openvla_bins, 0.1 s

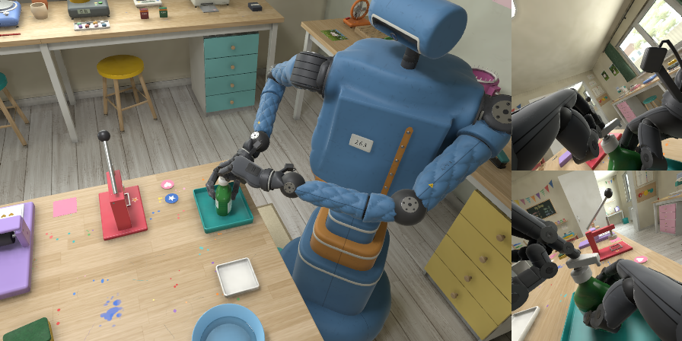R -104 78 1202, -6 97 -25, -100 -6 0, 43, tips 16 16 124, 26 75 124, 6 75 125, -15 74 121. L -94 10 1131, -70 28 65, 62 69 37, 0, tips 24 -44 80, 24 -51 125, 6 -44 75, -13 -40 67. Camera 938, 6 -74 -67

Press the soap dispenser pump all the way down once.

128 128 128 128 128 128 73 128 128 128 128 128 128 128 128 128 128 128 128 128 128 128 128 128 128 0 128 128 128 128 128 128 128 128 128 128 128 128
